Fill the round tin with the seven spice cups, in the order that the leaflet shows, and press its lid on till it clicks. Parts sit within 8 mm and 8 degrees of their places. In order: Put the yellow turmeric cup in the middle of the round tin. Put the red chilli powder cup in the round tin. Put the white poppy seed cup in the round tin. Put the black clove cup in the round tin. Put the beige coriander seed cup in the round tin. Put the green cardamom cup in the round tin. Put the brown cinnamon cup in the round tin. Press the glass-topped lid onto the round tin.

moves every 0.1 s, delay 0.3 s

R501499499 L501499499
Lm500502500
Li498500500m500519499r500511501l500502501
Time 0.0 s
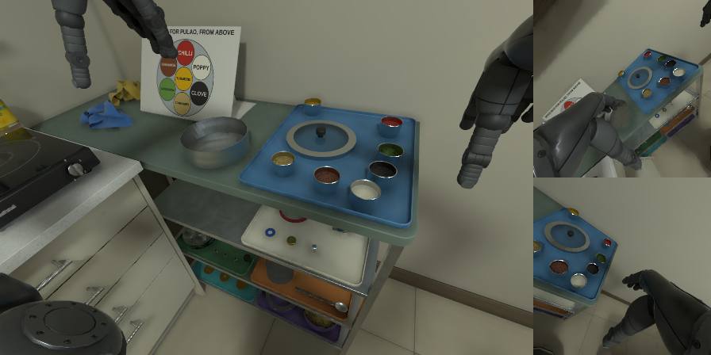C541 R555540309500600500556500583096t515488623i521606624m504606625r487607622l472604602e603522249 L458518332500600500444500417096t515512623i521394624m504394625r487393622l472396602e387513283

Li496500500m500544485r500542494l502524507
Li495500500m501554462r502563467l506554496
Lm502539457r503549448l507560468
Li498500500m502516470l505537455
Lm501504488r501503481l501510466
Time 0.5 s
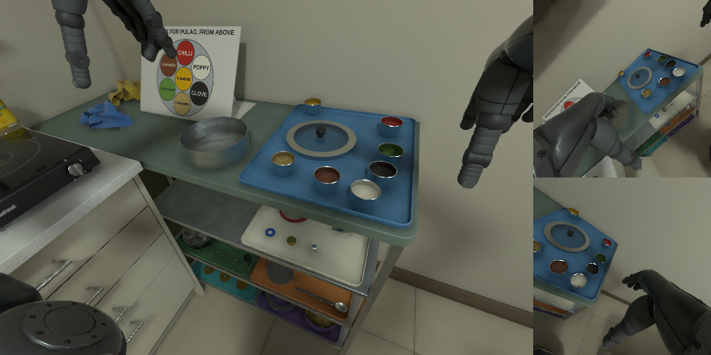C541 R555540309500600500556500583096t515488623i521606624m504606625r487607622l472604602e603522249 L458518332500600500444500417085t515512623i518395624m504429616r487425619l473412608e387513283

Lm500501494
Lm500500496r500500498l500498495
Lm500500497r500499496l501499497 B505501500
B516505500
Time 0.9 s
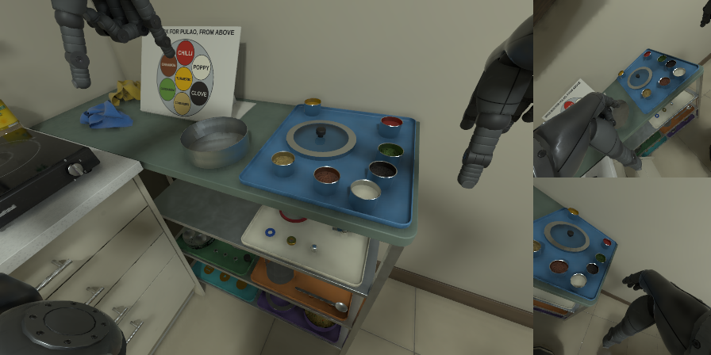C541 R555540309500600500556500583096t515488623i521606624m504606625r487607622l472604602e603522249 L458518332500600500444500417072t515512623i515395624m506456578r490460571l478462564e387513283

Lr500500498 B530510500
Lr500500499 B542513500
B549515500
B550516500
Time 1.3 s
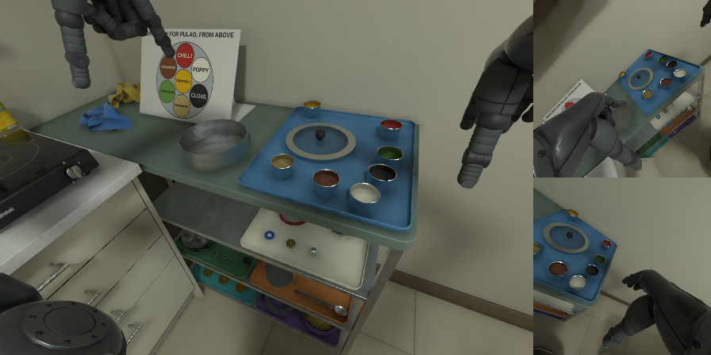C541 R555540310500600501556499583096t515488623i521606624m504606625r487607622l472604602e603523249 L458517332501600500444501417072t515512623i515394624m506456575r490460567l479461560e387513283

B544514500
B532510500
B517505500
hold
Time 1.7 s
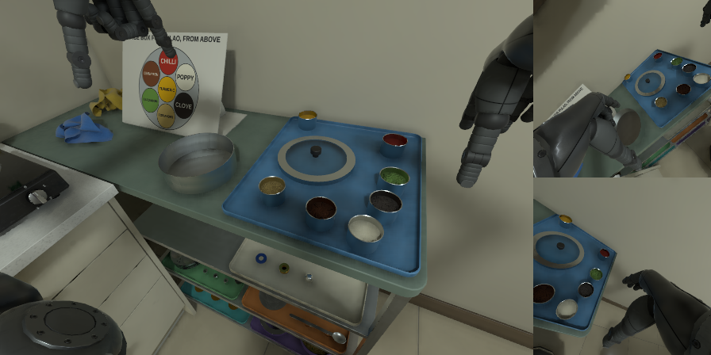C541 R555541309500600499556501583096t515488623i521606624m504606625r487607622l472604602e601522245 L458518332500600499444499417072t515512623i515394624m506456575r490460566l479461560e385512279

hold
hold
hold
hold
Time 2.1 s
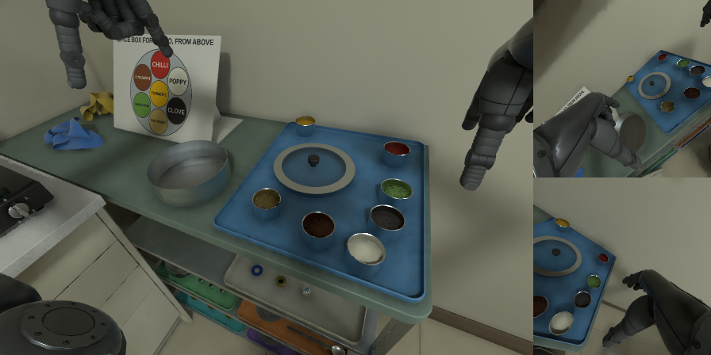C541 R555540308500600500556500583096t515488623i521606624m504606625r487607622l472604602e602522248 L458518331500600500444500417072t515512623i515394624m506456575r490460566l479461560e386513281

hold
hold
hold
hold
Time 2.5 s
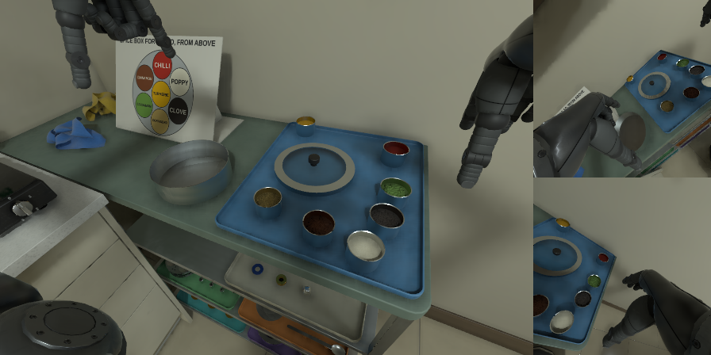C541 R555540309500600500556500583096t515488623i521606624m504606625r487607622l472604602e602522249 L458518332500600499444500417072t515512623i515394624m506456575r490460566l479461560e387513282

hold
hold
R501500500 L501500500
Re500498499 Le497498501
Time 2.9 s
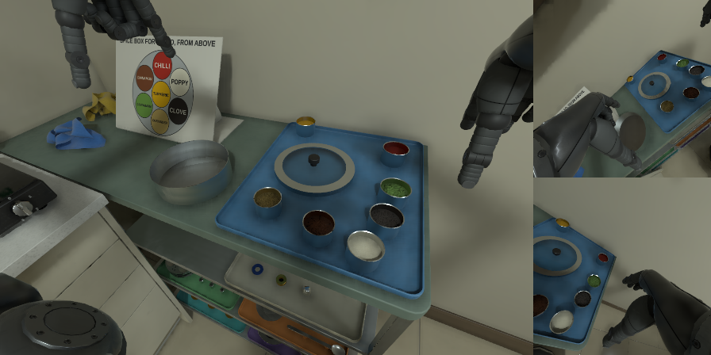C541 R555540309500600500556500583096t515488623i521606624m504606625r487607622l472604602e603522249 L458518332500600500444500417072t515512623i515394624m506456575r490460566l479461560e387513283

R501501499e501495498 Le495495501
Re501493496 Le494493501
Re501493496 L501500499e494493501
Re501491496 Le493492502
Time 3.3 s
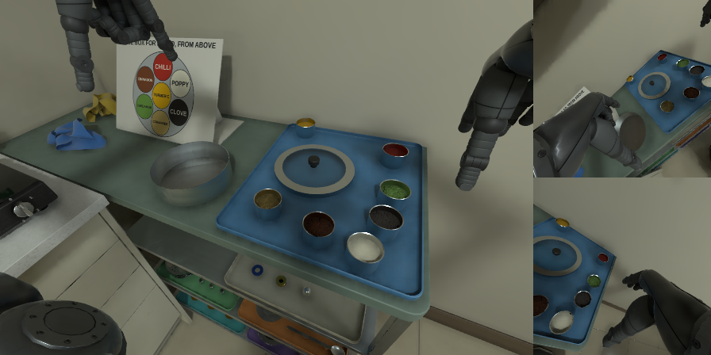C541 R556542310500600500556500583096t515488623i521606624m504606625r487607622l472604602e603524249 L459520333500600499444500417072t515512623i515394624m506456575r490460566l479461560e387514283

Re501490495 Le492492502
Re501489495 Le492491502
R501500499e501490496 Le493492502
Re500490496 Le493493503
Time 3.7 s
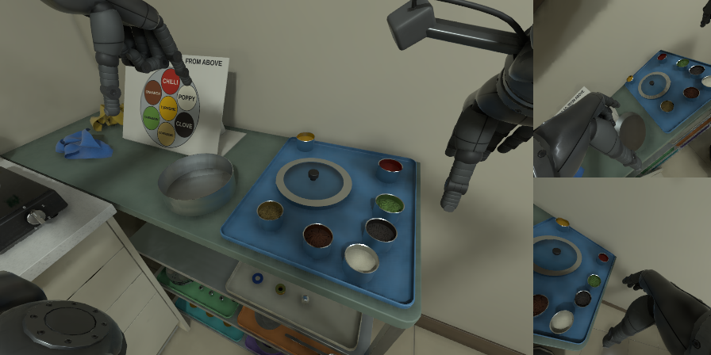C539 R558550314500600500556500583096t515488623i521606624m504606625r487607622l472604602e606529251 L462528337500600499444500417072t515512623i515394624m506456575r490460566l479461560e387519288

Re500491497 Le494494503
Re500491497 Le495494502
R501499499e500493498 L501498499e496496502
Re500494499 L501498499e497497502
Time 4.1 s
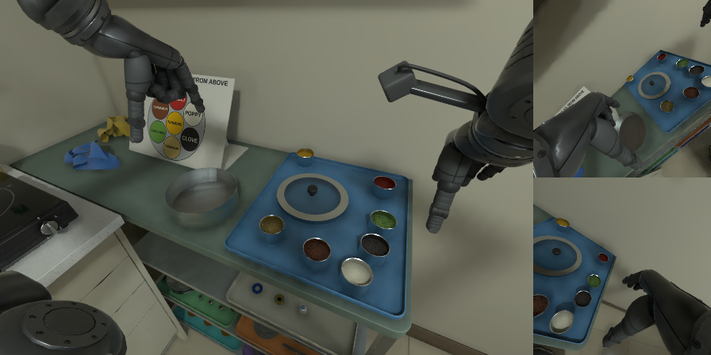C538 R561560317500600500557500583096t515488623i521606624m504606625r487607622l472604602e609534252 L464537340500600500444500417072t515512623i515394624m506456575r490460566l479461560e386524292

hold
hold
hold
hold
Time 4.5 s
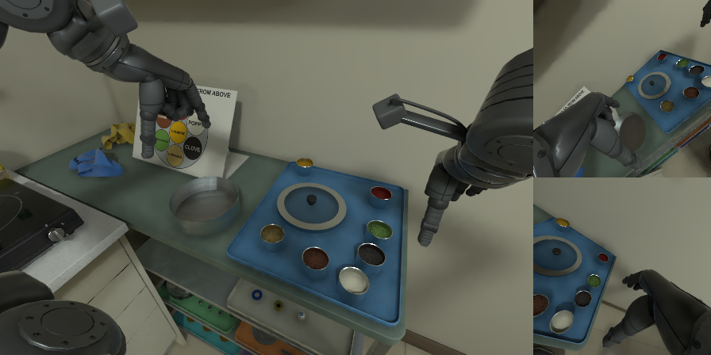C537 R562566319500600500557500582096t515488623i521606624m504606625r487607622l472604602e611536253 L465543342500600500444500417072t515512623i515394624m506456575r490460566l479461560e386528295

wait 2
L501499500
L500499503499498498500
L498501509498496496500
L497503516497493493500e498516509
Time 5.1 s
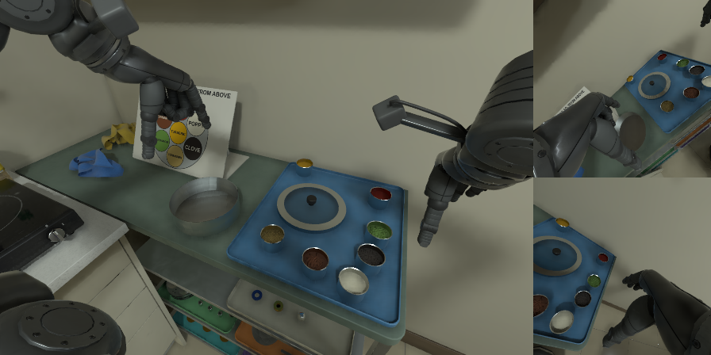C537 R562566319500600500557500582096t515488623i521606624m504606625r487607622l472604602e611536253 L465543342500600500444500417072t515512623i515394624m506456575r490460566l479461560e386528295

L496506523496490491500e499522514
L496510529495488490500e501525517
L497514535493486489500e503528520
L500519539491485488500e506532524
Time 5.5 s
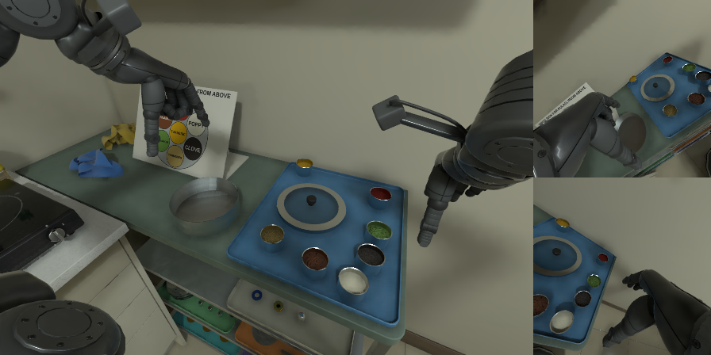C537 R562565319500600500557500583096t515488623i521606624m504606625r487607622l472604602e611536253 L464544347508600496450501413072t515512623i515394624m506456575r490460566l479461560e385531297

L505525542490484488500e511532528
L512530544489483490500e516532531
L519534544489483492500e522531535
Re499499499 L527537543489484494500e528528535
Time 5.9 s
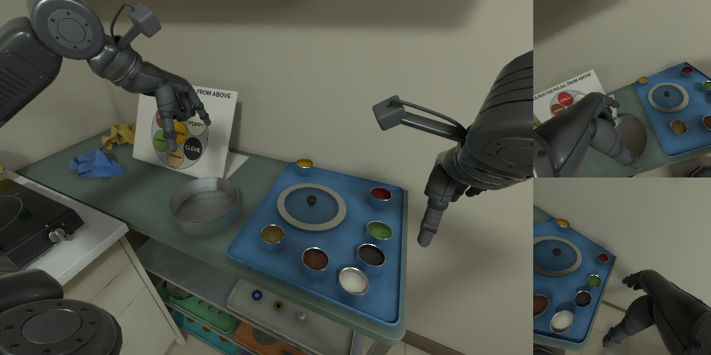C537 R562566319500600500557500583096t515488623i521606624m504606625r487607622l472604602e611536253 L464552362527596488469497405072t515512623i515394624m506456575r490460566l479461560e387544306

L535538541490484497500e532522535
L541536537492485500500e539516536
L546533533495486503500e542511534
L548528529498487505500e543504530
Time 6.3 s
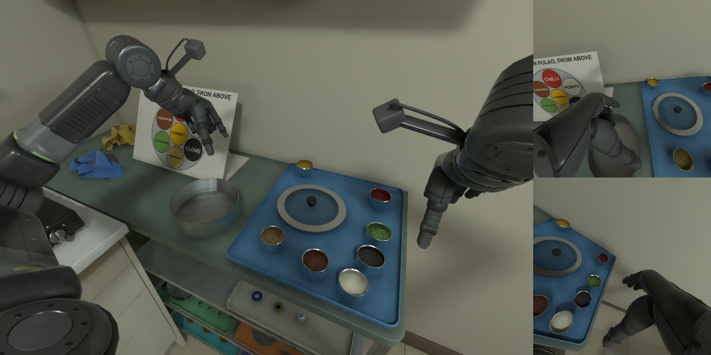C537 R562566319500600500556500583096t515488623i521606624m504606625r487607622l472604602e611537253 L474567381541589480491482402072t515512623i515394624m506456575r490460566l479461560e397558320

L547522525501487506500e544497527
L545516522503488507500e544494523
L541509519506489508500e543492519
L537503516508490508500e542489516
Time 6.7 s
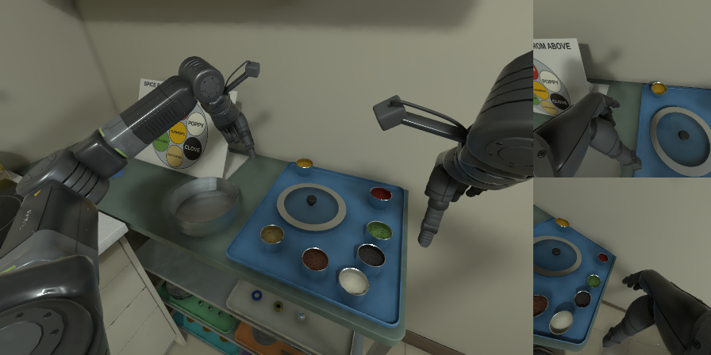C537 R562566319500600500557500582096t515488623i521606624m504606625r487607622l472604602e611536252 L493581395541589482511475404072t515512623i515394624m506456575r490460566l479461560e414561334

L532498514509492508500e535486511
L525495511509493507500e530486508
L520492509509494505500e526488506
L515492506507496504500e519490503
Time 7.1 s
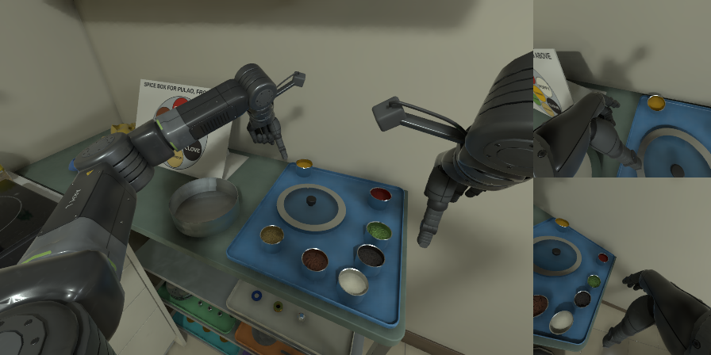C537 R562566319500600500557500583096t515488623i521606624m504606625r487607622l472604602e610536252 L509585404532595495528485405072t515512623i515394624m506456575r490460566l479461560e433558343

L510494504505497503500e514493502
L505496501
hold
L500497499501500500500
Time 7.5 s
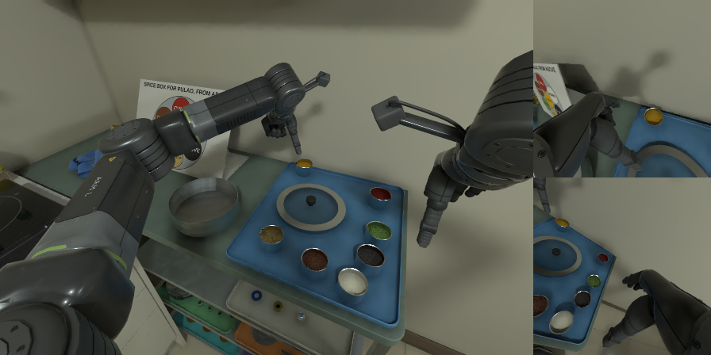C537 R562566319500600500557500582096t515488623i521606624m504606625r487607622l472604602e610536253 L517583409525597507536498407072t515512623i515394624m506456575r490460566l479461560e443553346

hold
hold
hold
hold
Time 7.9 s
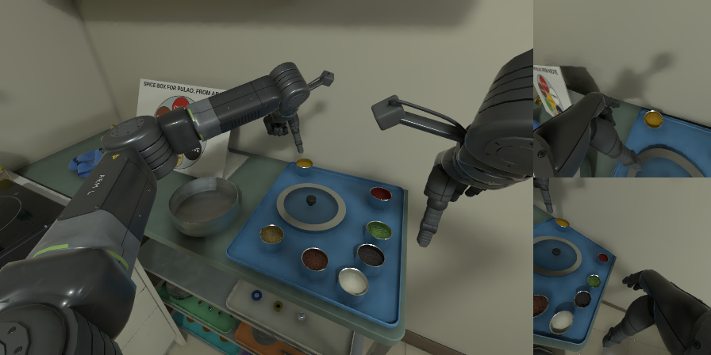C537 R562566319500600500557500583096t515488623i521606624m504606625r487607622l472604602e610536253 L517582409524597509537500407072t515512623i515394624m506456575r490460566l479461560e445551346

L501498497
L501497497
hold
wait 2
R506499493e505493491 L503503501t500496501i500503501
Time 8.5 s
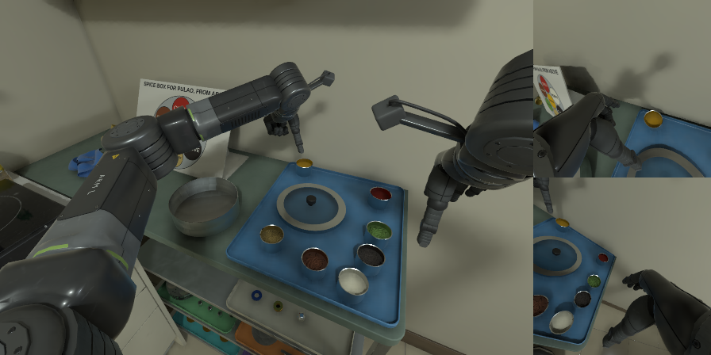C537 R562566319500600500557500583096t515488623i521606624m504606625r487607622l472604602e610536252 L517582409524597509537500407072t515512623i515394624m506456575r490460566l479461560e445551346

R513499486e511489481 L506509505t500491502i500509502
R524498477e518495472 L510516511500498500500t500492501i500511501
R532499470e523503465 L514522516500495500500t500494500i500506500
R537499466 L517527520501491500500t500496500i500504500
R539499463 L519530521501487500500t500496500i500503500
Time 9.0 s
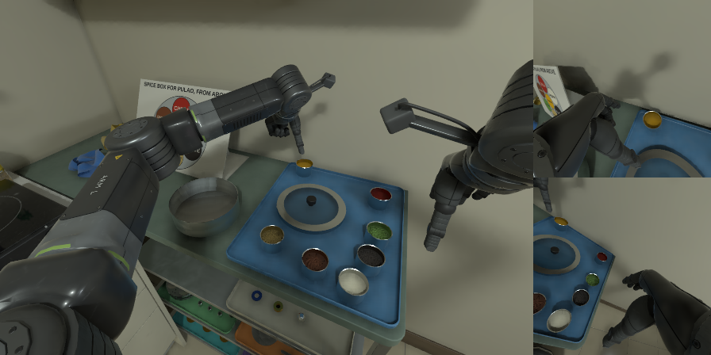C537 R564566316500600500557500582096t515488623i521606624m504606625r487607622l472604602e613534248 L519584410524597509537500407065t515508624i515399625m506456575r490460566l479461560e447552346

R540499461 L517531520501486500500t500496501i500506501l500500499
R539499462 L515526518501488500500t500484501i500517501m500500497r500500497l500500498
R537499464 L510519514501493500500t500498500i500503500m500500499r500500499l500501500
R533499468 L507511508501497500500t500489500i500510500m500500498r500500498l500500499
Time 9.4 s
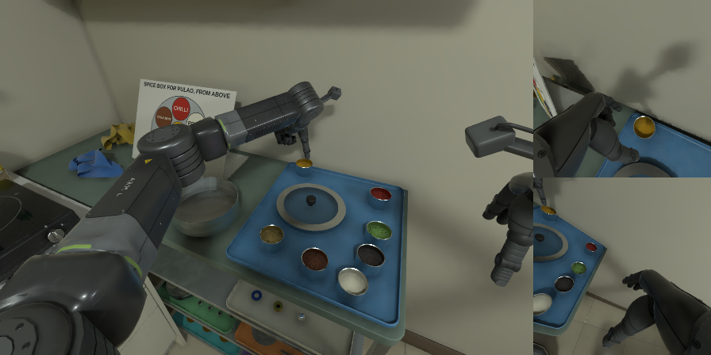C537 R579566303500600500557500582096t515488623i521606624m504606625r487607622l472604602e623536231 L525596419523597512548499412054t515501625i515407625m506456575r490460566l479461560e460556347

R525499475 L502505504t500507499i500490499m500500502r500500501l500500501
R516499483
R507499492
hold
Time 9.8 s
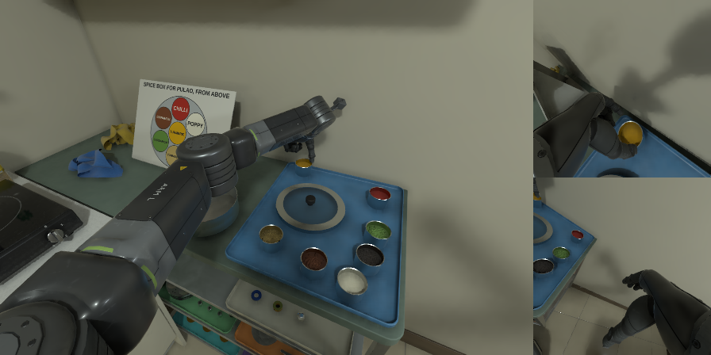C537 R595566288500600500556500583096t515488623i521606624m504606625r487607622l472604602e628541209 L530604425521597515558500418040t515492625i515417626m506456573r490460565l479461559e474560345

hold
hold
hold
hold
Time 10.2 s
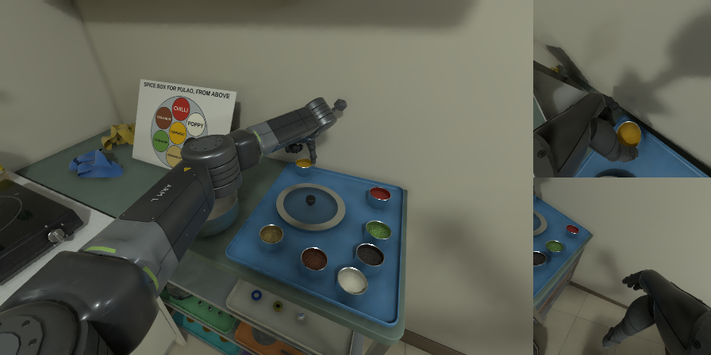C537 R599566284500600500556500583096t515488623i521606624m504606625r487607622l472604602e629543202 L530605426521597515558500418050t515498625i515408625m506456575r490460566l479461560e475560345

R499498498
R498497498 L498499500
hold
hold
hold
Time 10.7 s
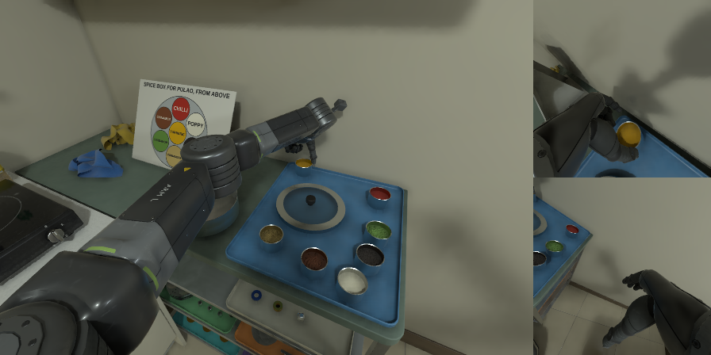C537 R599566284500600500556500583096t515488623i521606624m504606625r487607622l472604602e629543202 L530605426521597515558500419051t515498625i515408625m506456575r490460566l479461560e475560345

L499498496
L499498493
hold
hold
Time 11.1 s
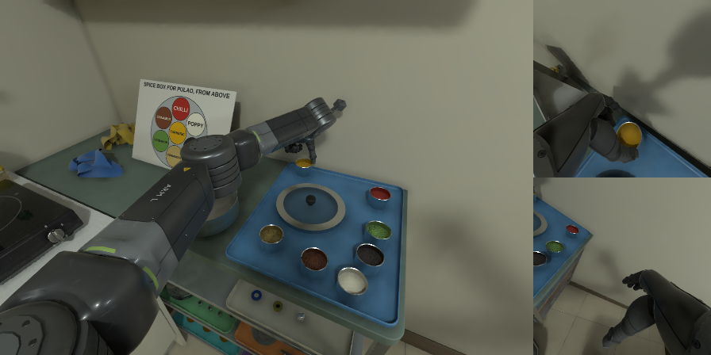C537 R599565283500600500557500583096t515488623i521606624m504606625r487607622l472604602e629543202 L530605426521597515558500419051t515498625i515408625m506456575r490460566l479461560e475560345

hold
L500499499
hold
hold
L500506499t500496500i500505500
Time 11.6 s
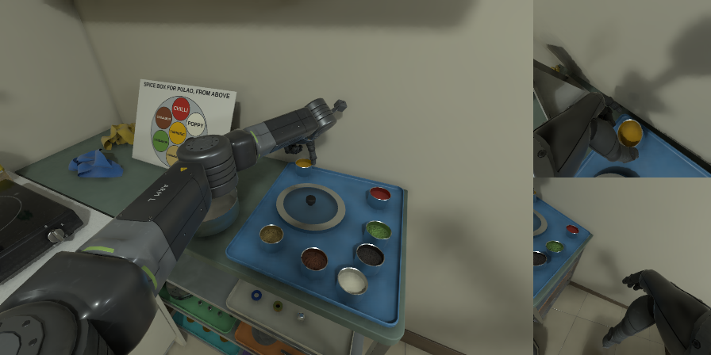C537 R599565283500600500557500583096t515488623i521606624m504606625r487607622l472604602e629543202 L530605424521597515558500419051t515498625i515408625m506456575r490460566l479461560e473560345

L500514500
L499517500t500496500i500505500
L499515499t500496500i500505500
L499509499t500496500i500505500
L500505499t500496500i500505500
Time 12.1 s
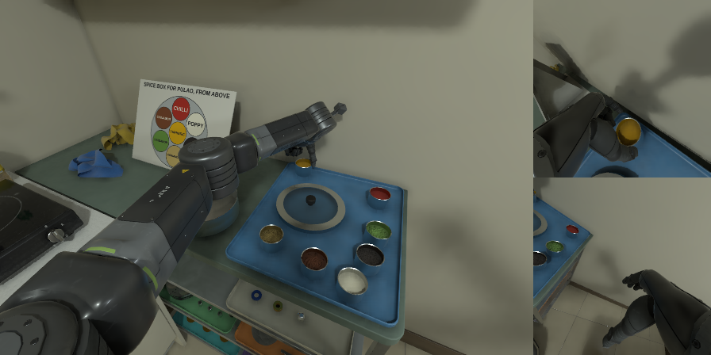C537 R599565283500600500557500583096t515488623i521606624m504606625r487607622l472604602e629543202 L530608425521597515558500419046t515495625i515412625m506456575r490460566l479461560e474562345

Lt500496500i500505500
L499500499t500496500i500505500
Lt500496500i500505500
Lt499500500i500501500
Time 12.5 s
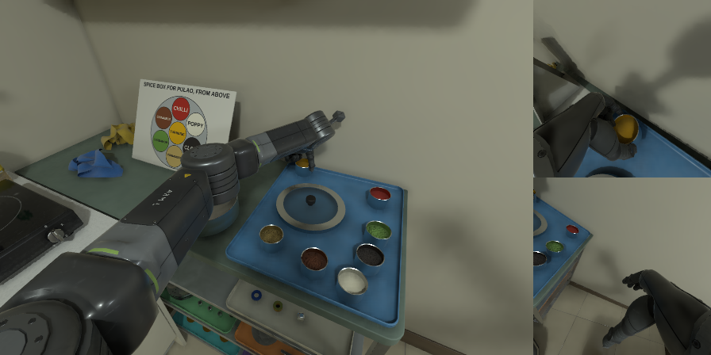C537 R599565283500600500557500583096t515488623i521606624m504606625r487607622l472604602e629543202 L530613424521597515558500418039t515491625i515418625m506456575r490460566l479461560e474564345

Lt500495500i500505500m500500499l500500499
Lt500490499i500509499m500500497r500500497l500500497
Lt501488499i501511498l501500497
L499497499m500500497r500500497
L499490499t501487499i501513498m500500497r500500497l501499498e500492501
L499480499m500500497l500500498
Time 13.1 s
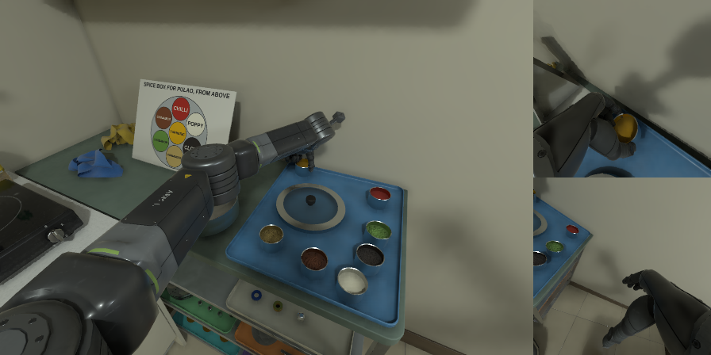C537 R599565283500600500557500583096t515488623i521606624m504606625r487607622l472604602e629543202 L530613424521597515558500419034t515489625i515422626m506456573r490460565l479461558e474564345

L495467497m500500497r500500497l500500498
L489458493m500500497r500500497l500500498
L474462486
L461473478m500500497r500499498l500499498
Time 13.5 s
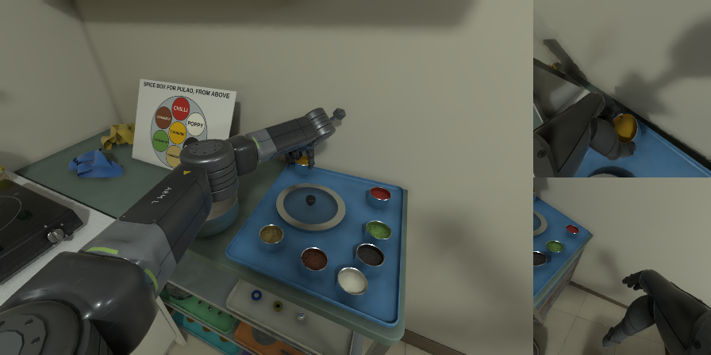C537 R599565283500600500557500583096t515488623i521606624m504606625r487607622l472604602e629543202 L530610424521597515558500419034t515488624i515423625m506456569r490460561l479460555e473562345

L453487474e439496500
L451496472499501500500m500500497e438499495
L450500471499501500500t500487499m500499498r499499499l500499499e440501491
L450500471499501500500
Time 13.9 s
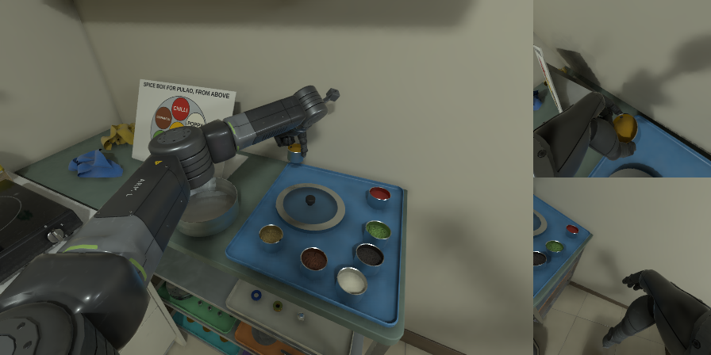C537 R599565283500600500556500583096t515488623i521606624m504606625r487607622l472604602e629543202 L520595419521597516558501419034t515488625i515423625m506456566r491460558l479460553e458557347

L451500471
L451500471499501500500r500499499
L450500471
L451499471
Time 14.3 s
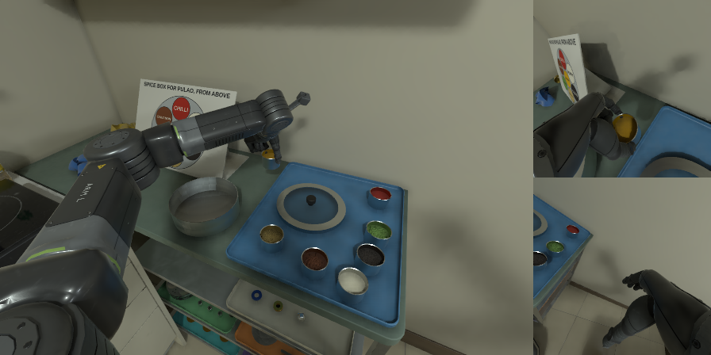C537 R599565283500600500556500583096t515488623i521606624m504606625r487607622l472604602e630543202 L500594407521596516557501418034t515488625i515423625m506455563r490459557l478459552e433556344

L451500471
L452500471499501500500
L453502472
L458503475
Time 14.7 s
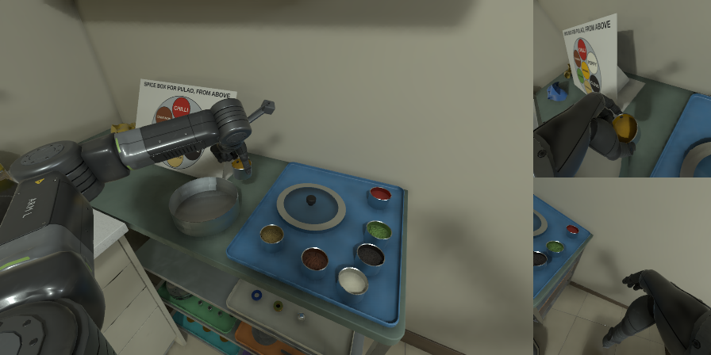C537 R599565284500600500557500583096t515488623i521606624m504606625r487607622l472604602e630543203 L479594395522596515556500417034t515488625i515423625m506455563r490458556l478459551e411557333

L469506482
L483508489
L493506495
hold
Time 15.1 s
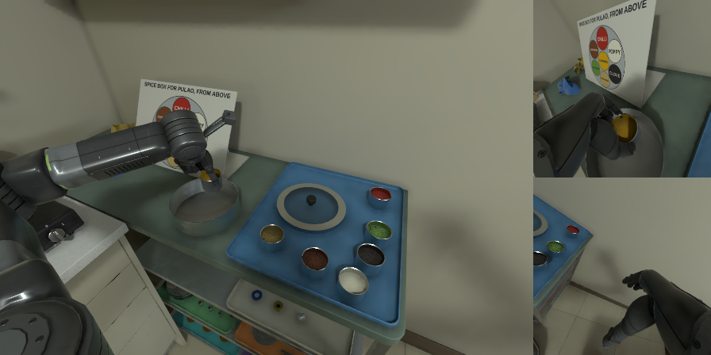C537 R599565284500600500556500583096t515488623i521606624m504606625r487607622l472604602e630543203 L459595384522596515556500417034t515488625i515423625m506455563r490458556l478459551e394555318

hold
hold
hold
hold
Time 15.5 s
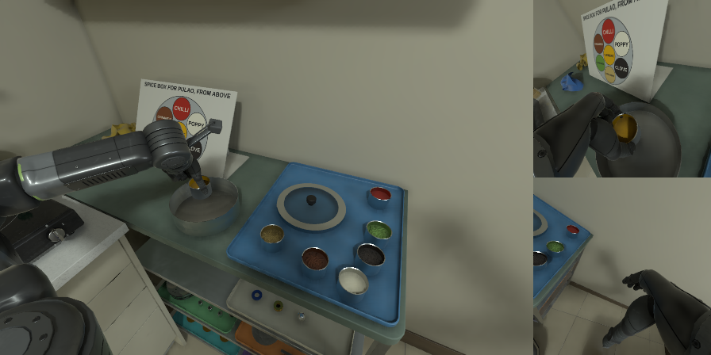C537 R599565284500600500557500582096t515488623i521606624m504606625r487607622l472604602e630543203 L454598381522597514556500417034t514488625i515423625m506455563r490458556l478459551e390554312

L502499500
L502499501
hold
L501499500
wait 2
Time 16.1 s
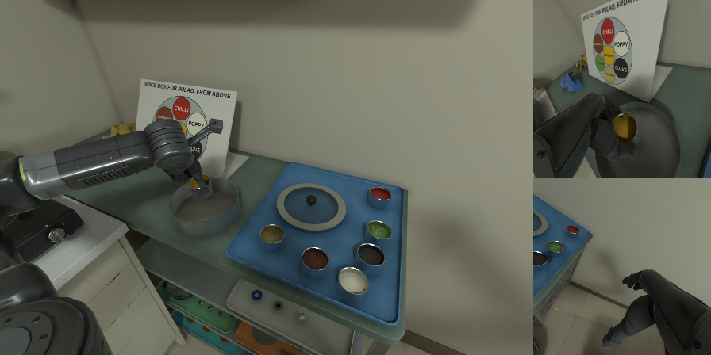C537 R599565284500600500557500583096t515488623i521606624m504606625r487607622l472604602e630543203 L454598382522597514556500417034t514488625i515423625m506455563r490458556l478459551e390555313

L503503496
L504508494
L503517495
L502524497
L501526499501501500500
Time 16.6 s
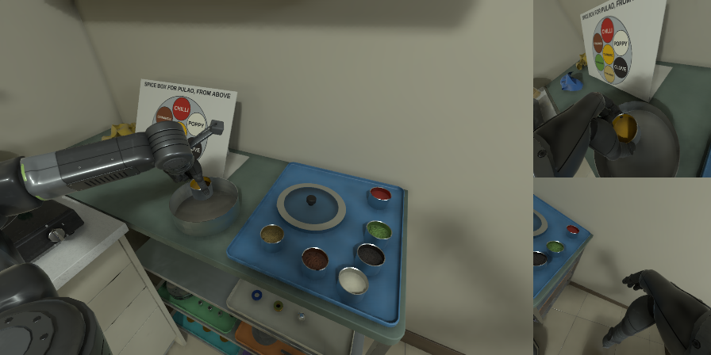C537 R599565284500600500557500583096t515488623i521606624m504606625r487607622l472604602e630543203 L455599381522597514556500417034t514488625i515423625m506455563r490458556l478459551e390555313

L500523500
L500517499500500500500
L501510499
L501504499
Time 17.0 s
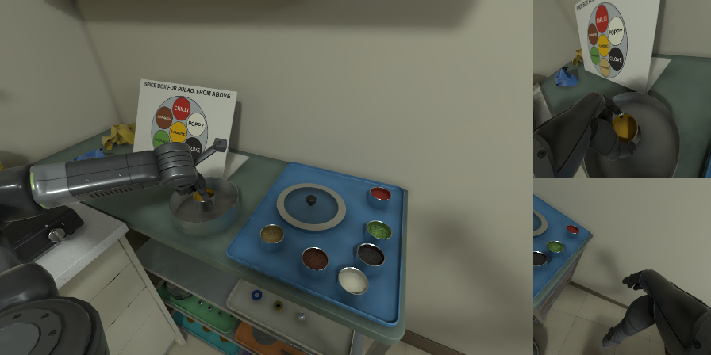C537 R599565284500600500557500583096t515488623i521606624m504606625r487607622l472604602e630543203 L455609380522596515555500417034t514488625i515423625m506455563r490458556l478459551e390555313

hold
hold
hold
Lt501493500i501506500
L501499500t499500500i500501500
